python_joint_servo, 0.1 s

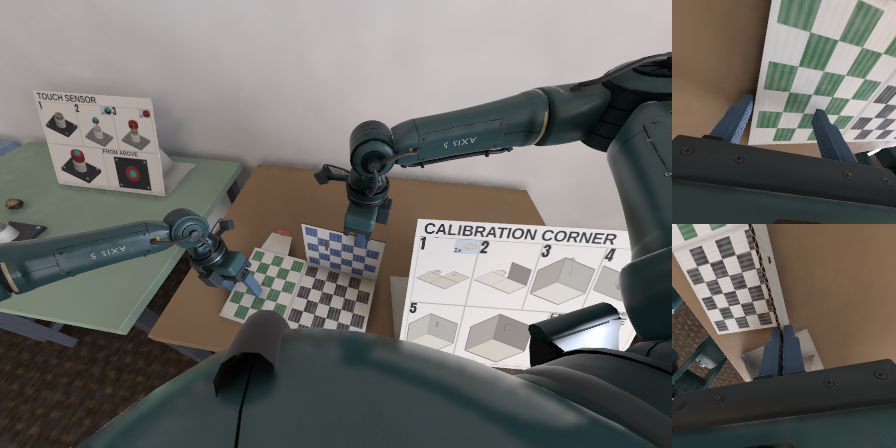R joints 99 42 -108 117 -89 77 16, 389 -147 168, 0 0 -100, 85 -52 0, 2. L joints 75 37 -104 93 -88 62 -158, 425 125 26, -15 -22 -96, -50 -82 26, 70. Torso joints 486. Base. Camera 105 -20 561, 64 -17 -75, -25 -97 0
right.servo_j([1.734, 0.734, -1.879, 2.049, -1.552, 1.339, 0.273])
right.gripper.move(0.002)
left.servo_j([1.315, 0.648, -1.809, 1.623, -1.541, 1.091, -2.758])
left.gripper.move(0.070)
torso.move(0.486)
base.move(0.000, 0.000, 0.000)

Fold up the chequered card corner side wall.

right.servo_j([1.734, 0.733, -1.880, 2.051, -1.557, 1.339, 0.277])
right.gripper.move(0.000)
left.servo_j([1.311, 0.640, -1.811, 1.627, -1.550, 1.085, -2.742])
